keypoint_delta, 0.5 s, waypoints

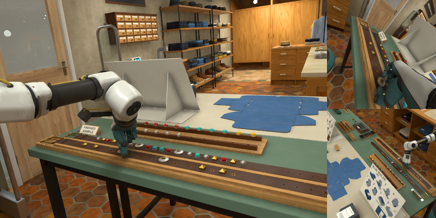R -157 323 700, -1 100 5, -31 -5 95, 18, tips 17 24 106, 17 70 108, 7 43 73, -10 41 65, -21 39 59. Base. Camera 343, -3 27 96, 100 10 0

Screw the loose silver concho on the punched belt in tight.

R501500504504499510486500487t500500500i502491500m500501499r500500500l501500499 B500501500
